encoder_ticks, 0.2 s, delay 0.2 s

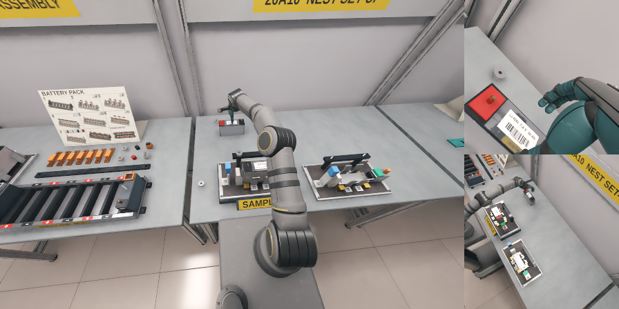R joints 5 59 29 49 -41 42 25, 705 87 124, 0 0 -100, 100 1 0, 64, tips 12 1 104, 17 77 105, 3 78 105. Torso joints 576. Base. Head -6 53. Camera 14 152 690, 60 -6 -80, -10 -100 0
2108,2723,2383,2608,1586,2522,2330,64,12,1,104,17,77,105,3,78,105,576,0,0,2048,1984,2648

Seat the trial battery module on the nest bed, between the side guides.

2102,2735,2371,2610,1580,2507,2345,64,12,1,104,17,77,105,3,78,105,576,0,0,2048,1984,2648
